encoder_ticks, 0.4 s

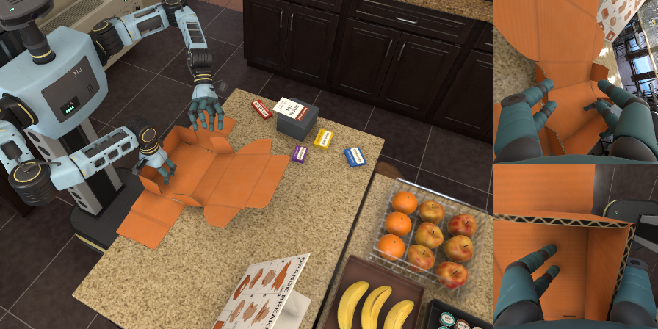R joints 93 27 -94 100 -90 86 70, 451 -54 886, 3 1 -100, -100 -5 -3, 53, tips 19 -35 131, 19 35 132, -19 34 131, -19 -34 131. L joints 104 61 -102 108 -71 35 -52, 554 113 1011, 46 -67 -59, -23 -73 65, 61, tips 19 39 131, 19 -39 132, -19 -38 132, -19 39 131. Torso joints 624. Base. Camera 1046 -545 1883, -28 53 -80, 89 46 -1
3102,2361,978,3186,1027,3025,2840,53,19,-35,131,19,35,132,-19,34,131,-19,-34,131,3237,2737,885,3280,1241,2451,1456,61,19,39,131,19,-39,132,-19,-38,132,-19,39,131,624,0,0,2048

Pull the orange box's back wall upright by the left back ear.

3091,2354,974,3167,1036,3025,2825,54,19,-35,131,19,34,132,-19,34,131,-19,-35,131,3410,2443,777,3127,1161,2840,1692,61,19,38,131,19,-39,132,-19,-39,132,-19,39,131,624,0,0,2048
